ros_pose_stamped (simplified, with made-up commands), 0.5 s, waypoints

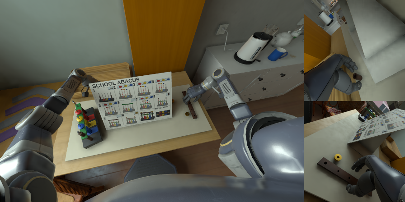R 445 -352 49, 0 0 -100, 1 100 0, 46, tips 15 17 125, 23 77 126, 6 78 125, -10 40 66, -21 39 60. L 599 180 43, 0 0 -100, -4 100 0, 35, tips 15 -22 125, 24 -72 126, 6 -73 126, -10 -40 66, -22 -39 60. Base. Head -11 57. Camera 102 -14 689, 53 -11 -84, -20 -98 0
right_pose: {position: {x: 0.4452, y: -0.3523, z: 0.0492}, orientation: {x: 0.006, y: 1.000, z: 0.000, w: 0.000}}
right_gripper: {position: 0.0459}
right_thumb: {thumb_x: 0.0150, thumb_y: 0.0165, thumb_z: 0.1247}
right_index: {index_x: 0.0234, index_y: 0.0772, index_z: 0.1259}
right_middle: {middle_x: 0.0061, middle_y: 0.0776, middle_z: 0.1255}
right_ring: {ring_x: -0.0096, ring_y: 0.0400, ring_z: 0.0657}
right_little: {little_x: -0.0214, little_y: 0.0389, little_z: 0.0597}
left_pose: {position: {x: 0.5995, y: 0.1796, z: 0.0432}, orientation: {x: -0.019, y: 1.000, z: 0.000, w: 0.001}}
left_gripper: {position: 0.0348}
left_thumb: {thumb_x: 0.0151, thumb_y: -0.0224, thumb_z: 0.1248}
left_index: {index_x: 0.0236, index_y: -0.0716, index_z: 0.1256}
left_middle: {middle_x: 0.0065, middle_y: -0.0727, middle_z: 0.1258}
left_ring: {ring_x: -0.0102, ring_y: -0.0400, ring_z: 0.0660}
left_little: {little_x: -0.0216, little_y: -0.0387, little_z: 0.0599}
base: {forward: 0.0000, left: 0.0000, turn_left: 0.000}
head: {pan: -0.199, tilt: 1.001}

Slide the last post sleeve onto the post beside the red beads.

right_pose: {position: {x: 0.4451, y: -0.3523, z: 0.0492}, orientation: {x: 0.006, y: 1.000, z: 0.000, w: 0.000}}
right_gripper: {position: 0.0462}
right_thumb: {thumb_x: 0.0151, thumb_y: 0.0166, thumb_z: 0.1247}
right_index: {index_x: 0.0234, index_y: 0.0773, index_z: 0.1259}
right_middle: {middle_x: 0.0061, middle_y: 0.0776, middle_z: 0.1254}
right_ring: {ring_x: -0.0096, ring_y: 0.0400, ring_z: 0.0656}
right_little: {little_x: -0.0216, little_y: 0.0389, little_z: 0.0594}
left_pose: {position: {x: 0.5991, y: 0.1797, z: 0.0364}, orientation: {x: -0.019, y: 1.000, z: 0.001, w: 0.001}}
left_gripper: {position: 0.0140}
left_thumb: {thumb_x: 0.0151, thumb_y: -0.0326, thumb_z: 0.1249}
left_index: {index_x: 0.0236, index_y: -0.0599, index_z: 0.1256}
left_middle: {middle_x: 0.0065, middle_y: -0.0609, middle_z: 0.1257}
left_ring: {ring_x: -0.0103, ring_y: -0.0400, ring_z: 0.0660}
left_little: {little_x: -0.0213, little_y: -0.0386, little_z: 0.0600}
base: {forward: 0.0000, left: 0.0001, turn_left: 0.000}
head: {pan: -0.202, tilt: 1.001}
